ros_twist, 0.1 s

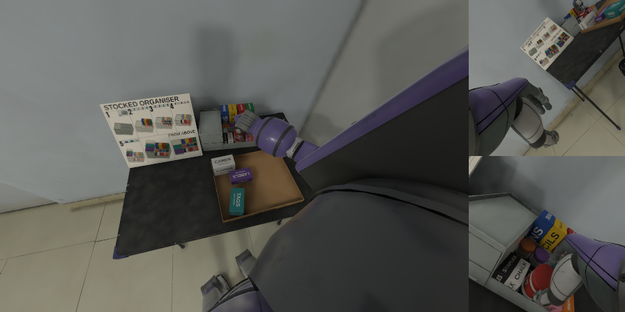R 506 -370 848, 11 -7 -99, 87 -47 13, 32, tips 15 13 124, 15 73 125, 7 46 63, -10 43 56. L 176 455 881, 27 3 -96, -81 54 -21, 40, tips 15 -19 124, 24 -74 125, 6 -75 125, -10 -40 66. Base. Head -35 55. Camera 73 -41 1416, 47 -33 -82, -57 -82 0

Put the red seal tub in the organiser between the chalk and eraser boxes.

right_twist: {linear: {x: 0.013, y: -0.010, z: -0.067}, angular: {x: 0.07, y: 0.17, z: 0.00}}
right_gripper: {position: 0.017}
right_thumb: {thumb_x: 0.000, thumb_y: 0.000, thumb_z: 0.000}
right_index: {index_x: 0.000, index_y: 0.000, index_z: 0.000}
right_middle: {middle_x: 0.000, middle_y: 0.000, middle_z: 0.000}
right_ring: {ring_x: 0.000, ring_y: 0.000, ring_z: 0.000}
left_twist: {linear: {x: 0.000, y: 0.000, z: 0.000}, angular: {x: 0.00, y: 0.00, z: 0.00}}
left_gripper: {position: 0.040}
left_thumb: {thumb_x: 0.000, thumb_y: 0.000, thumb_z: 0.000}
left_index: {index_x: 0.000, index_y: 0.000, index_z: 0.000}
left_middle: {middle_x: 0.000, middle_y: 0.000, middle_z: 0.000}
left_ring: {ring_x: 0.000, ring_y: 0.000, ring_z: 0.000}
cmd_vel: {linear: {x: 0.000, y: 0.000}, angular: {z: 0.00}}
head: {pan: 0.00, tilt: 0.00}
